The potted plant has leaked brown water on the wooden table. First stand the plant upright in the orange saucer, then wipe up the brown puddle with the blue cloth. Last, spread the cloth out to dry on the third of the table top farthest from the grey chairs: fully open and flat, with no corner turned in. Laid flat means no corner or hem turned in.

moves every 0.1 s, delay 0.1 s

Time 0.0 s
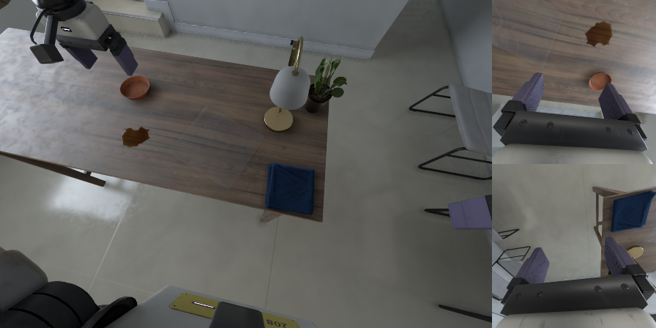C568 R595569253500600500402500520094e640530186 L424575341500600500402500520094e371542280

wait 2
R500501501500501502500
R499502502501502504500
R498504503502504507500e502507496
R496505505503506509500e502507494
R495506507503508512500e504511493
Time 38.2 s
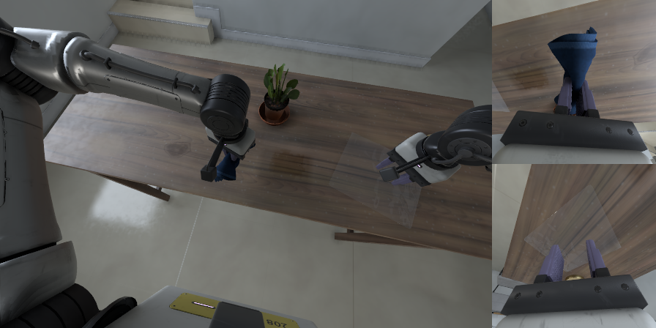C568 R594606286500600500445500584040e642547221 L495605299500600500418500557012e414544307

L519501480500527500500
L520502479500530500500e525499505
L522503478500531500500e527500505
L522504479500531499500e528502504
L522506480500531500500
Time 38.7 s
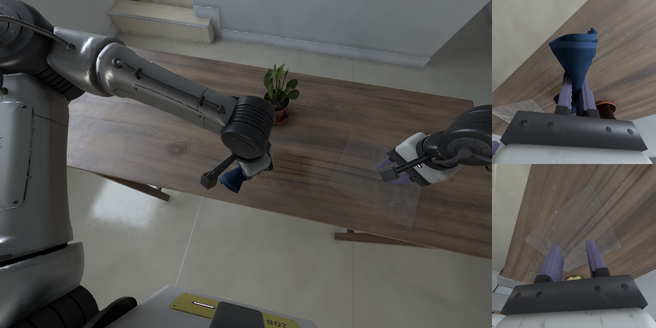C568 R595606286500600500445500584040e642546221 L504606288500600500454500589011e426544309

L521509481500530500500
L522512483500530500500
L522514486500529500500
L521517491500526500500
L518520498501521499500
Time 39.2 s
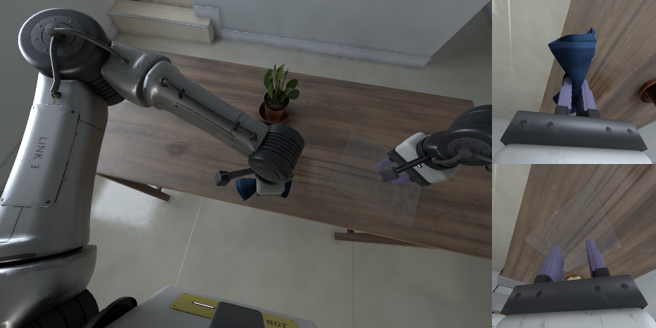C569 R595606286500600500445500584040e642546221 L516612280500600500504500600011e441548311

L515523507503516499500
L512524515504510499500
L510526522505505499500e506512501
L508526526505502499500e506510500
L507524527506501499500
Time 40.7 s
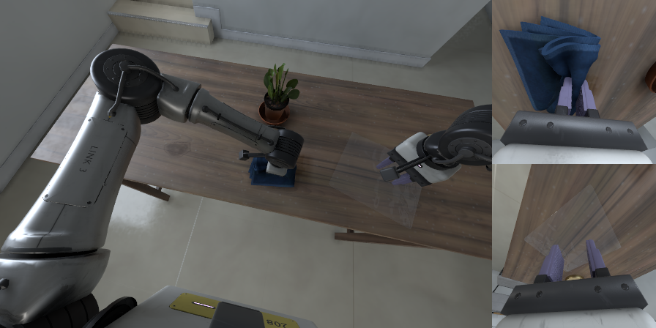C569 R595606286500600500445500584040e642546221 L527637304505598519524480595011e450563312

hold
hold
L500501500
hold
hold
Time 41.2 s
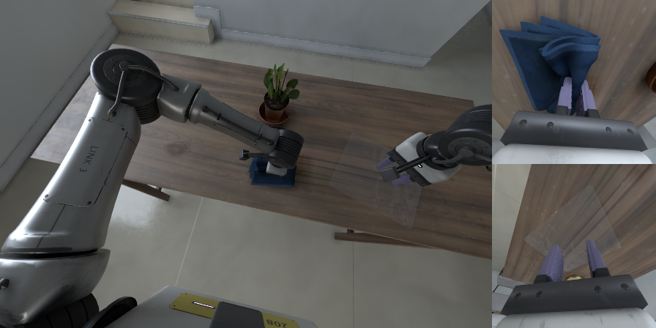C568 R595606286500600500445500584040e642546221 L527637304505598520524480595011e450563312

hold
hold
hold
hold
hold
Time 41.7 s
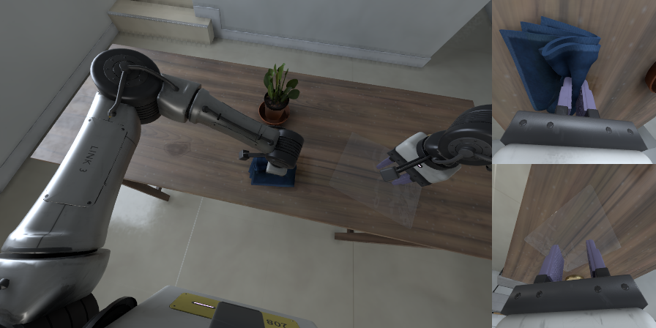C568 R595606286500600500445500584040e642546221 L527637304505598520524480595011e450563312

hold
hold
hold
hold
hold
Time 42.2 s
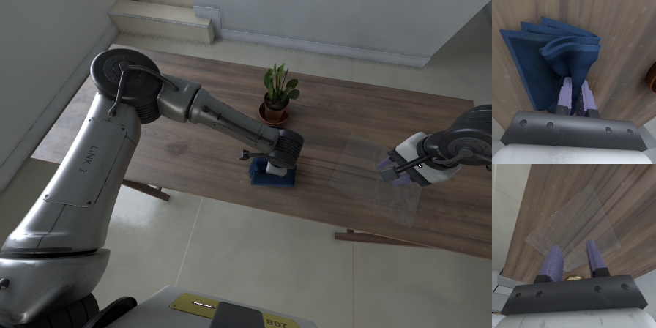C568 R595606286500600500445500584040e642546221 L527637304505598520524480595011e450563312

hold
hold
hold
hold
hold
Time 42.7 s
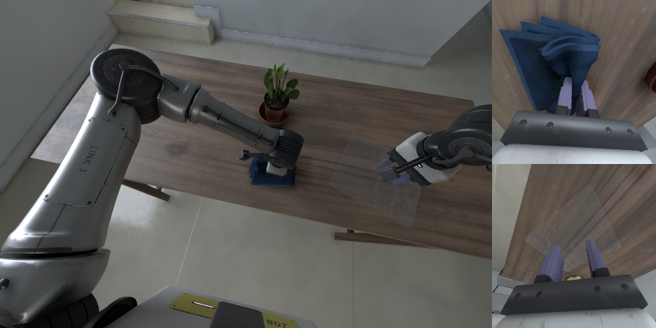C568 R595606286500600500445500584040e642546221 L527637304505598520524480595011e450563312

hold
hold
hold
hold
hold
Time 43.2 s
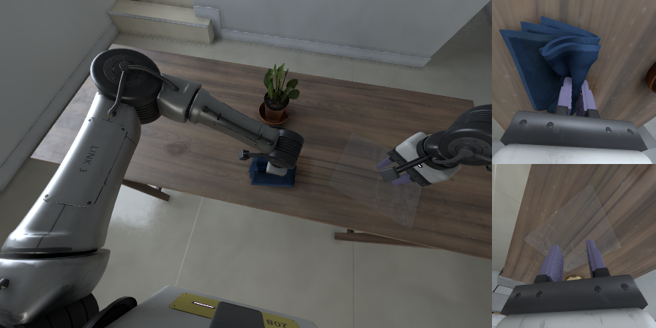C568 R595606286500600500445500584040e642546221 L527637304505598520524480595011e450563312

hold
hold
hold
hold
hold
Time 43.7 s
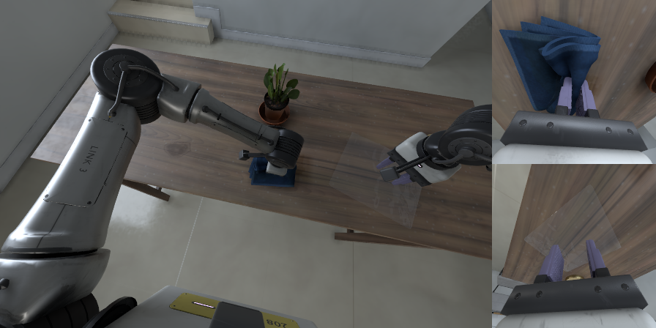C568 R595606286500600500445500584040e642546221 L527637304505598520524480595011e450563312

hold
L501501500
L505502499
L511503498
L520503496
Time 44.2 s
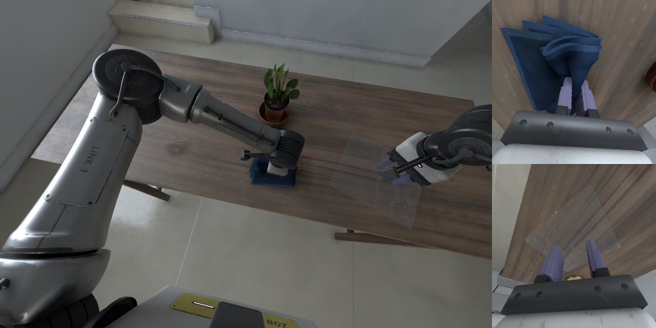C568 R594606286500600500445500584040e642546221 L528637304504598520524480595011e451563312

L526503494
L530502493e529502494
L530502493
L530502494
L528502495
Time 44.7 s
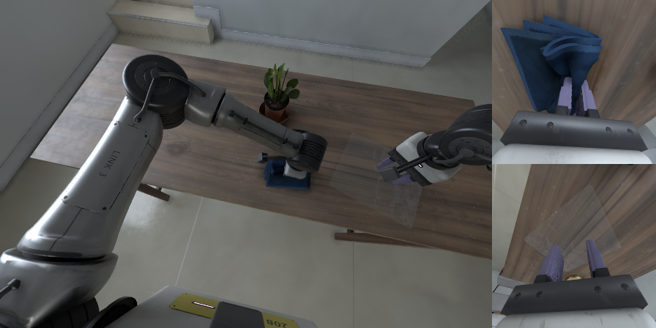C568 R594606286500600500445500584040e642546221 L541637302504598520524480595011e463564310

L523502502501500499500
L515502511502500499500
L501502515
L487502514502500500500
L476502511502500500500
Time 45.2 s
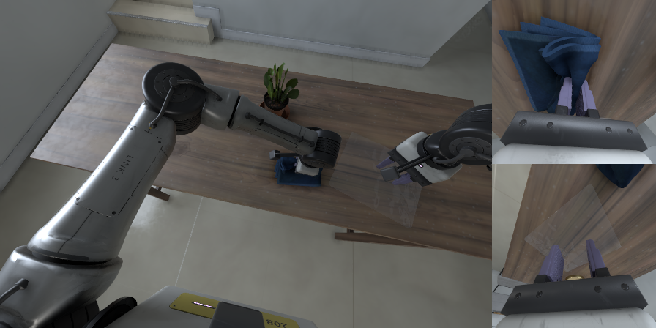C569 R595606286500600500445500584040e642546221 L548637305505598521523479595011e470566308

L471502509502500500500e476494507
L470502507e473494507
L470502507e473495506
L471503507501500500500e474495505
L475502509
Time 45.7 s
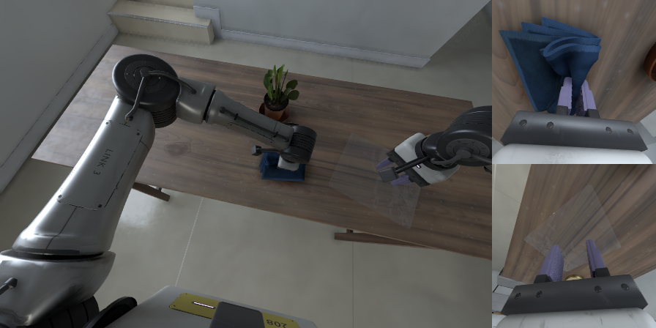C568 R595607286500600500445500584040e642546221 L534637310505597523523477594011e458564311

L486501514502500500500
L498502517
L512502512502500500500
L523502503
L529502497
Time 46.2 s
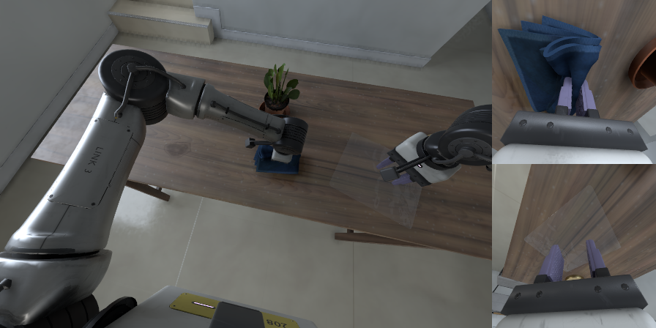C568 R594606286500600500445500584040e642546221 L533637316505597524523475594011e453563312

L530502494
L530502493
L529502494
L527502497
L522502502e522503493
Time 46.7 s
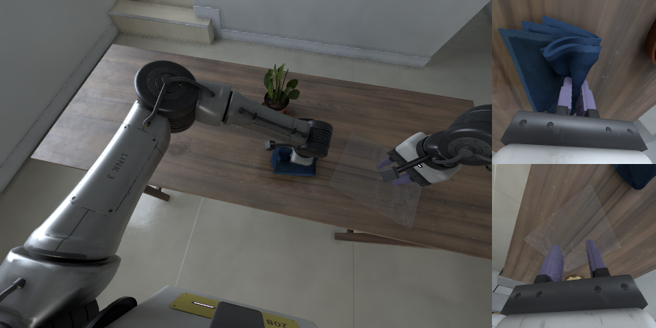C568 R594606286500600500445500584040e642546221 L547637313505597525523475594011e466566309

L511502509502500499500e510498497
L498501515e499497501
L484501515502500499500e486499506
L474502511
L470503507
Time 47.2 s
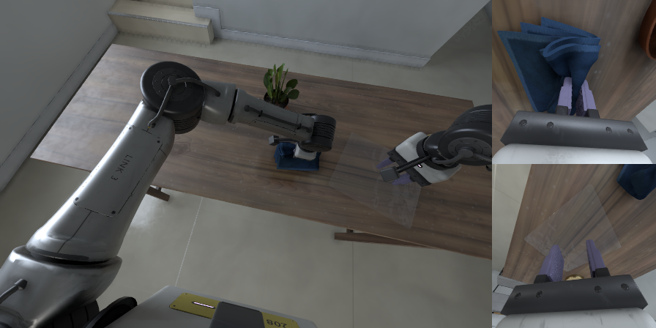C568 R595606286500600500445500584040e642546221 L548637318506596526523473593011e469565308

L469501505
L470498503500500501500
L470493499499500501500
L472484493497500501500
L473476488496500501500e473481503
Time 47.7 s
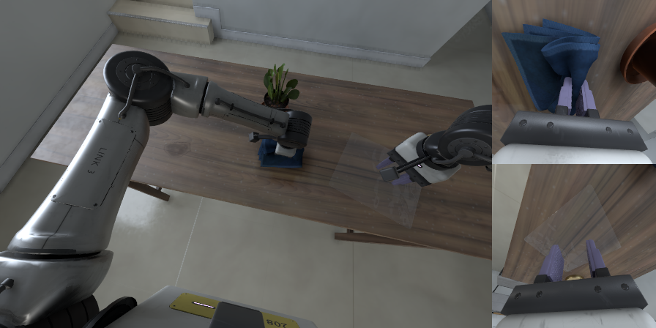C568 R595606286500600500445500584040e642547221 L533635320506597526523474594011e455563311

L472469485494500502500e473475501
L469467484493500502500
L462468486492500502500
L455469488492499502500
L448471493492499502500
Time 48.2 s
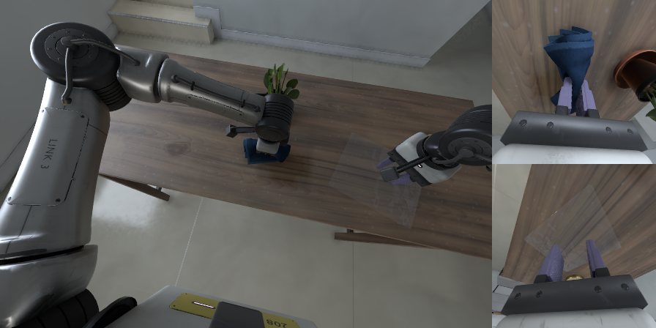C569 R595606286500600500445500584040e642546221 L517620313504599515523484596011e439553312

L444473495492499502500
L443475496491498502500e443486486
L447477496492498502500
L459482497494499502500
L473488498495500501500
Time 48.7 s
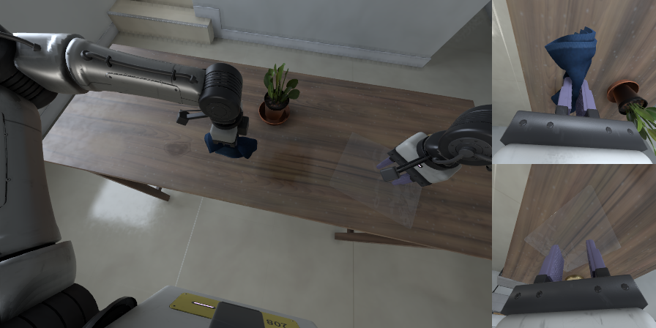C568 R594606286500600500445500584040e642546221 L490607310501600503521497598011e411546306

L487494499
hold
hold
hold
hold
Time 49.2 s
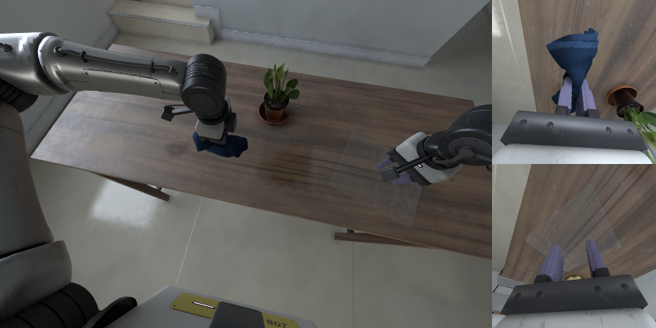C569 R595606286500600500445500584040e642546221 L485605310500600500521500598011e404546304

L506501499499499500500
L514502499
L528504499
L541506499
L553508497e554501514
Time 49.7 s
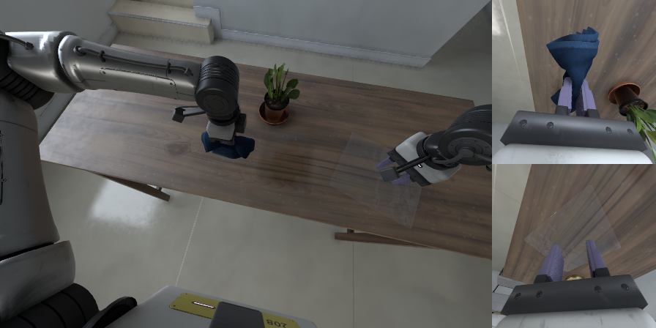C569 R594606286500600500445500584040e642546221 L492606310500600500520500598011e410546306

L559509497500500500500e561502512
L561510496e564503508
L560511496
L555513493
L548515490
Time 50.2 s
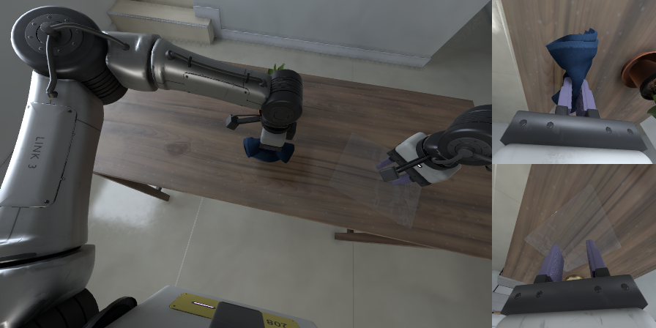C568 R595606286500600500445500584040e642546221 L522611308500600500520500598011e439548311

L538520485
L529524481
L519528476
L513529474e520512497
L508528472
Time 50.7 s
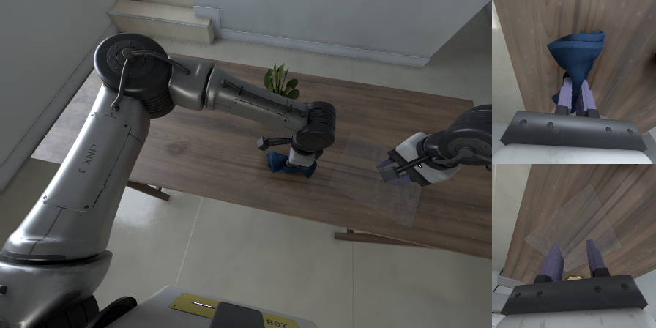C568 R595606286500600500445500584040e642546221 L538623299500600500520500598011e459556310

L505526473
L502523473
L500520475
L498517475
L496515477
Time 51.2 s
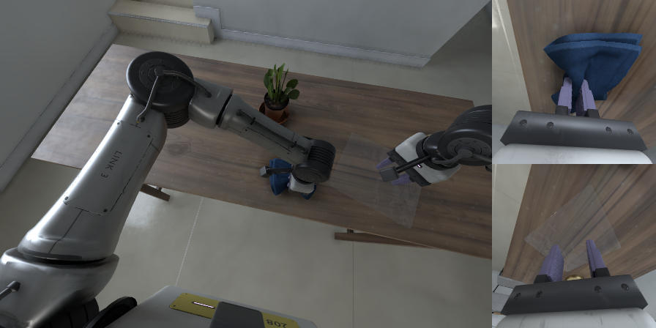C569 R594606286500600500445500584040e642547221 L540635285500600500520500598011e466562309

L497511480
L497507485500500500511
L498505491
hold
L499503498
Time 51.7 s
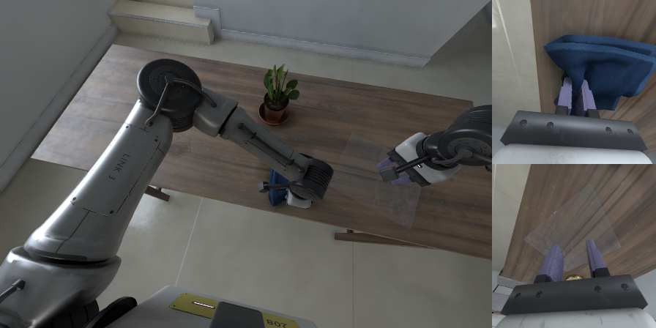C568 R595606286500600500445500584040e642547221 L539639278501600501520498598011e468565308

hold
hold
hold
hold
hold
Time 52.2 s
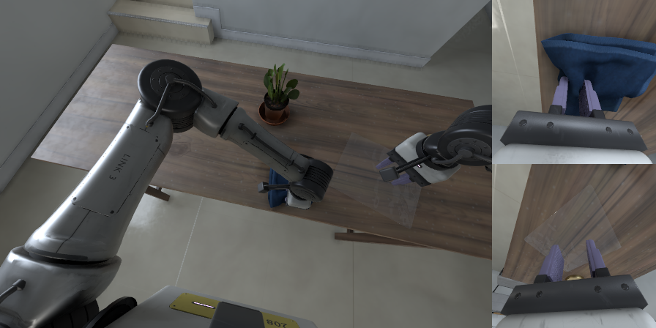C568 R595606286500600500445500584040e642547221 L539639277500600501520499598022e468565308

hold
hold
hold
hold
hold
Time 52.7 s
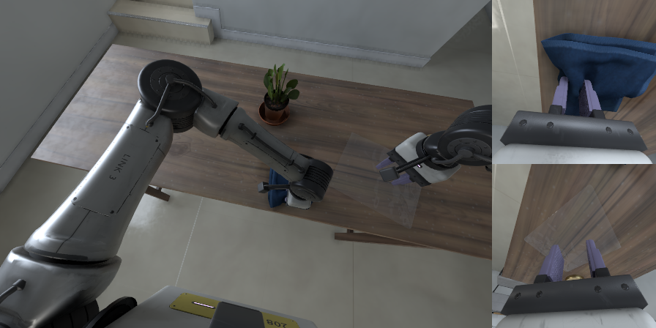C568 R595606286500600500445500584040e642547221 L539639277500600501520499598022e468565308

hold
hold
hold
hold
hold
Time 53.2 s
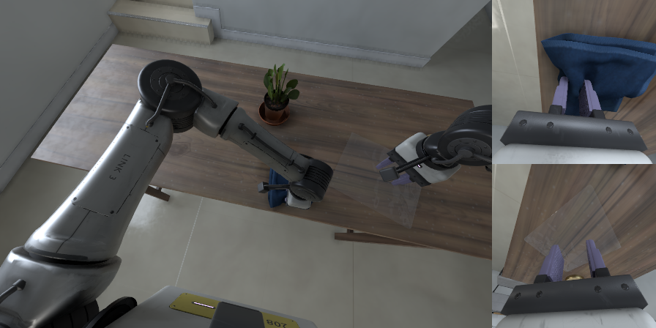C568 R595606286500600500445500584040e642547221 L539639277500600501520499598022e468565308

hold
hold
hold
hold
hold
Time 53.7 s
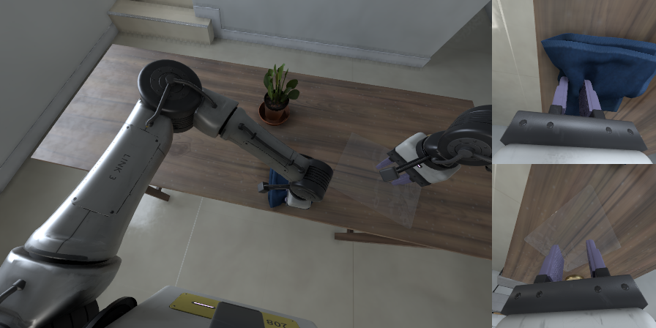C568 R595606286500600500445500584040e642547221 L539639277500600501520499598022e468565308

hold
hold
hold
hold
hold
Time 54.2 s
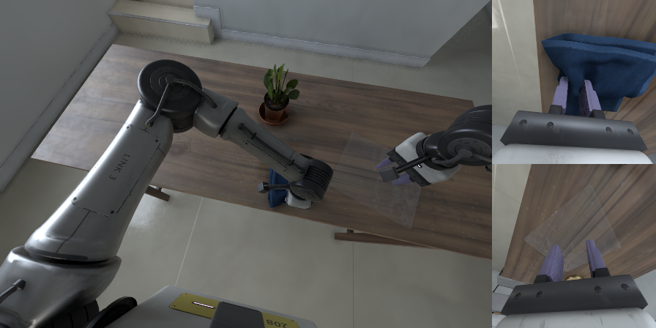C568 R595606286500600500445500584040e642547221 L539639277500600501520499598022e468565308

hold
hold
hold
hold
hold
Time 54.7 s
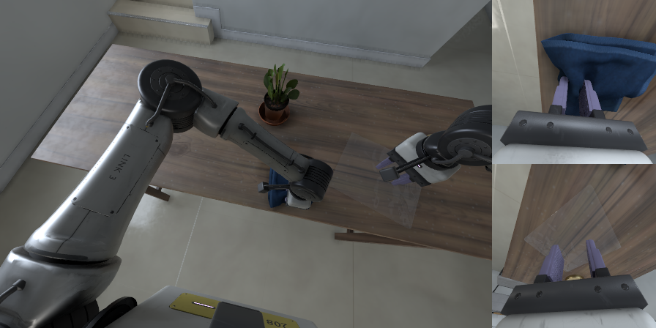C568 R595606286500600500445500584040e642547221 L539639277500600501520499598022e468565308

hold
hold
hold
hold
hold
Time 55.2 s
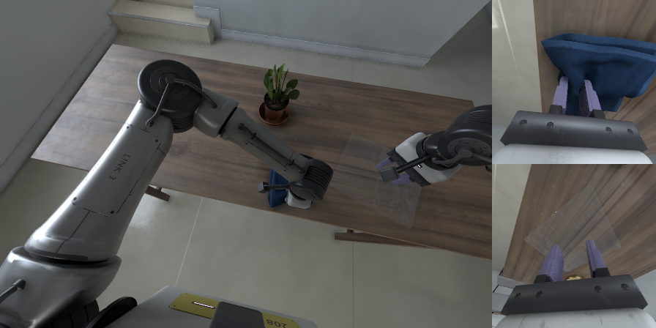C568 R595606286500600500445500584040e642547221 L539639277500600501520499598022e468565308

hold
hold
hold
hold
hold
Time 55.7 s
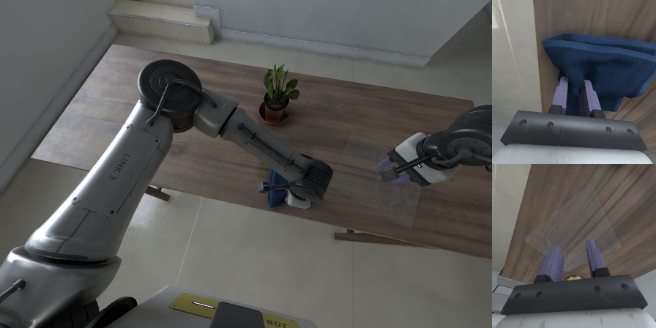C568 R595606286500600500445500584040e642547221 L539639277500600501520499598022e468565308

hold
hold
hold
hold
hold
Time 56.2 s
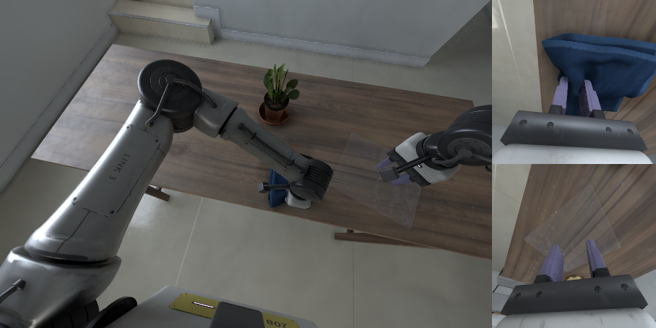C568 R595606286500600500445500584040e642547221 L539639277500600501520499598022e468565308

hold
L500501501499500500516
hold
hold
hold
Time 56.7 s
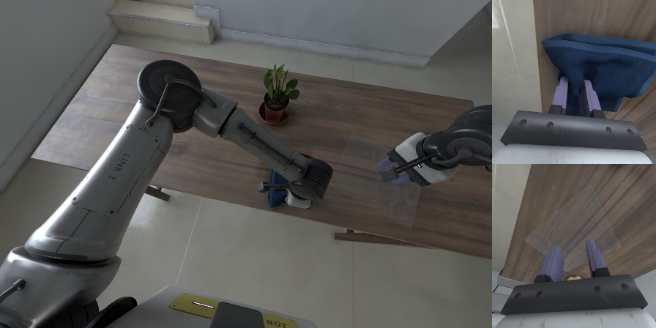C568 R594606286500600500445500584040e642547221 L539639277500600500520500598023e468565308

hold
hold
L500502501500500501512
hold
L500501501500500500500
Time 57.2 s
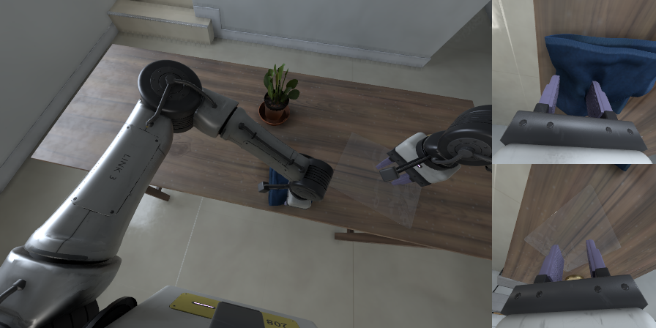C569 R594606286500600500445500584040e642547221 L539639277500600500520500598050e468565308

hold
L500499502500499500508
L500489504500496500500
L501478507500491500506e495483501
L502476510500484500500
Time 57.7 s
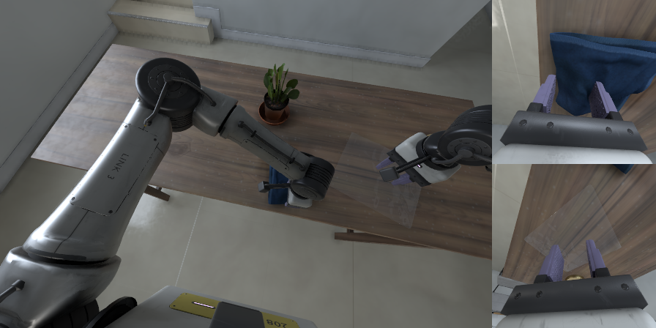C569 R595606286500600500445500584040e642546221 L539636278500600500517500599062e468564308

L502482511500476500505
L502490512500470500500
L503496513500467500505
L503500513500466500500
L503501513499465500505e500498500
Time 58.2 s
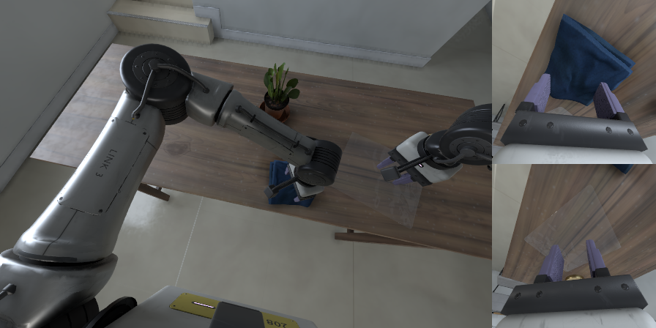C569 R595606286500600500445500584040e642546221 L540629284500600500470500595074e466558308

L502501512500465500500e500498500
L502500513500465500505e500499500
L503500512500465500500e500500500
L503499513500465500505
L503500512500466500500
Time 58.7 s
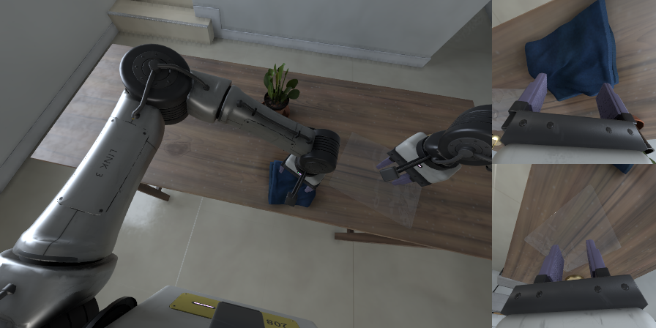C569 R594606286500600500445500584040e642547221 L541630290500600500420500560088e466559309

L502501511500469500500
L501500508500476500500
L501500506500485500500
L501500503500493500500
hold
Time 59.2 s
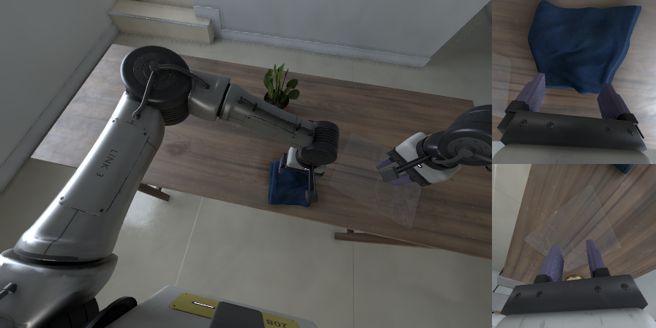C568 R594606286500600500445500584040e642546221 L542630295500600500402500521089e465559309

hold
hold
L499506502500497500500
L498514504500494500500
L497521505500493500500
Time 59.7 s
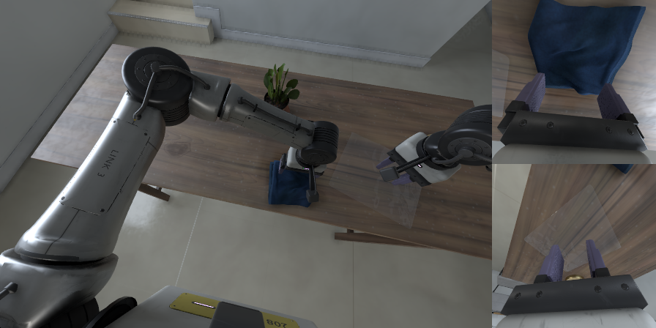C568 R595606286500600500445500584040e642546221 L542631296500600500402500518089e466560309

L496524505500493500500e501510500
L494521502e497508501
L491513499
L483506497
L476505497500500500500
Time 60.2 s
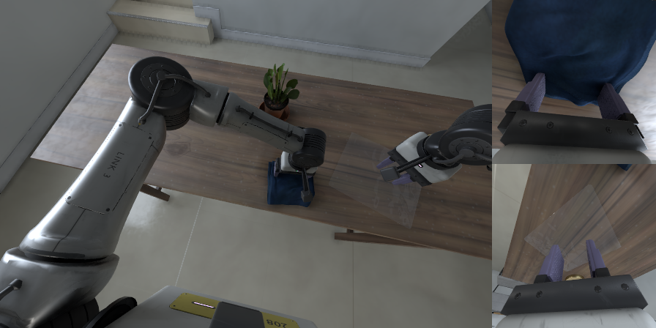C568 R595606286500600500445500584040e642546221 L539640297500600500401500510088e464564309

L471504499
L471505502
L471504505
L472504507500500500500e474497504
Re500499500 L476505510e479496502
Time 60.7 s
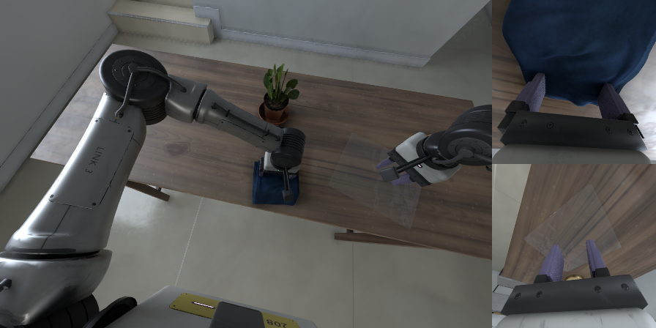C568 R595606286500600500445500584040e642547221 L526640298500600500400500510088e453563312

L482505514501500500500e485498501
Re500502499 L491504519502500500500
L499504522503500499500
L509504520503500499500
L517504513503501499500
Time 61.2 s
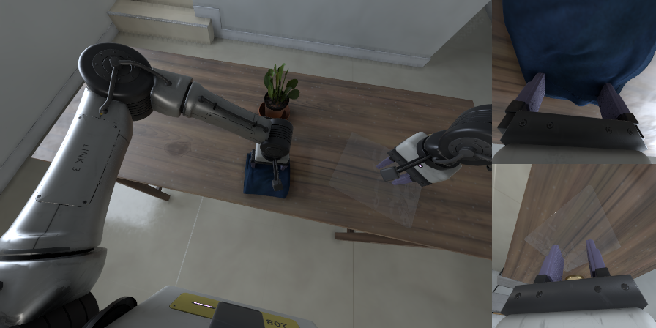C568 R594606286500600500445500584040e642546221 L522640306500600503400500509089e447561312

L522504504
L526504497501500499500
L528504494
L529504493
L528504493
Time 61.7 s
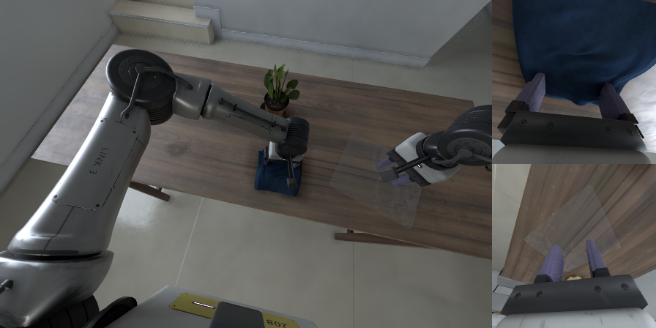C568 R594606286500600500445500584040e642546221 L533640307500600506400500510089e456563311

L528504494501500499500
L526504498502500499500
L522504504503501498500
L515504513504501498500
L508503520506500498500
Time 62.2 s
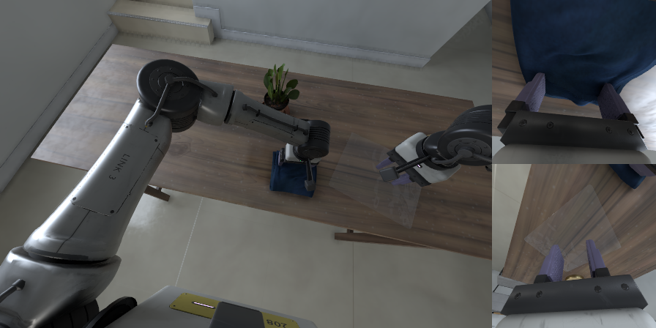C568 R595606286500600500445500584040e642546221 L545640308501600509401500510089e467565308

L498504521505500498500
L488504517504500498500e488497504
Re500501500 L479504513e482495505
L474504509
L471504506501500500500
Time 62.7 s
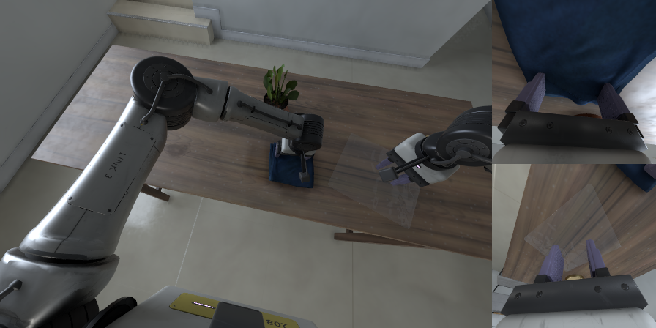C568 R595606286500600500445500584040e642546221 L541640316503599515400502510088e465563309

L470505505
L471505505
L471504506
L470504505e474495503
Re500499500 L469505505
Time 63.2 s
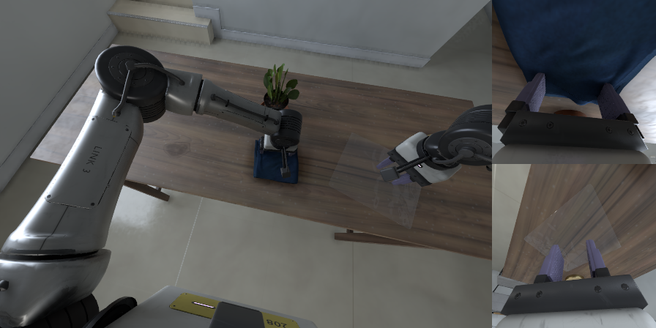C568 R595606286500600500445500584040e642546221 L528639319503599516400501510088e452561311

L468504504
L466504504
L463505503498500500500
L460505502497500500500
L459505501497501500500
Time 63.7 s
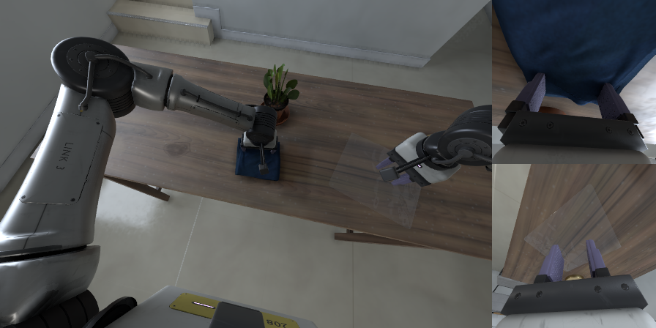C568 R595606286500600500445500584040e642546221 L512640321503599515400501509088e438558312

L459505501497501501500
L461505501496500501500
L463505500
L471505500498500500500
L480505500498500500500e483498496
